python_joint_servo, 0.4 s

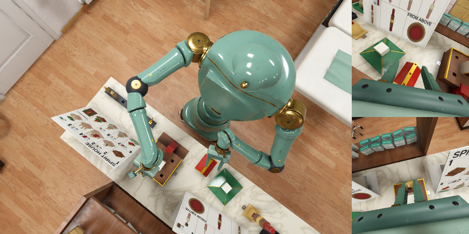R joints 98 21 -97 78 -135 83 38, 632 -106 1125, 50 0 -86, 1 -100 0, 15. L joints 36 33 -71 133 51 -145 -36, 394 165 1003, 70 25 -67, 34 -94 0, 58. Torso joints 426. Base. Camera 449 -44 2166, -12 -10 -99, -61 79 0
right.servo_j([1.704, 0.374, -1.690, 1.362, -2.363, 1.441, 0.658])
right.gripper.move(0.015)
left.servo_j([0.631, 0.581, -1.235, 2.321, 0.892, -2.535, -0.622])
left.gripper.move(0.058)
torso.move(0.426)
base.move(0.000, 0.000, 0.000)

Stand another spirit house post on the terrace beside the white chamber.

right.servo_j([1.571, 0.192, -1.724, 1.252, -2.478, 1.375, 0.818])
right.gripper.move(0.000)
left.servo_j([0.631, 0.582, -1.235, 2.322, 0.892, -2.534, -0.623])
